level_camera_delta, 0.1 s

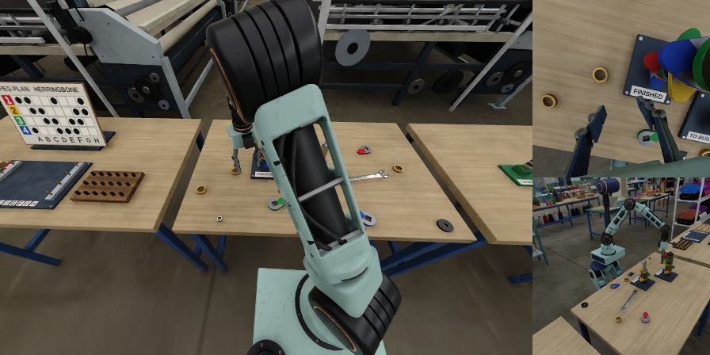R -74 537 492, 1 100 -1, 89 0 45, 67. Base. Camera 1487, 0 78 62, 100 0 0

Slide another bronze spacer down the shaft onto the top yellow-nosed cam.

R461522531501499501500 B500500500
